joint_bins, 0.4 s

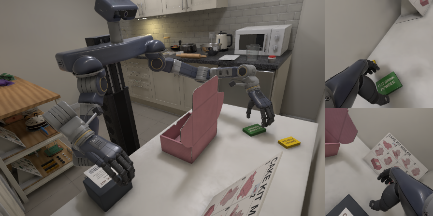R joints 59 39 -17 110 52 -106 -24, 441 -381 142, 17 5 -98, 95 26 17, 65, tips 15 7 124, 21 86 126, 4 87 126, -13 87 122, -27 89 109. L joints 42 68 -63 64 72 -66 -18, 643 245 63, 0 -6 -100, -86 50 -3, 80, tips 15 1 124, 21 -94 125, 4 -95 125, -12 -95 122, -28 -96 107. Torso joints 552. Base. Camera 828 -572 546, -62 65 -45, 76 65 -11

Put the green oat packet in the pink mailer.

128 128 128 128 128 128 128 172 128 128 128 128 128 128 128 128 128 128 128 128 128 128 128 127 113 125 122 120 141 120 214 128 128 128 128 128 128 128 128 128 128 128 128 128 128 128 128 128 128 128
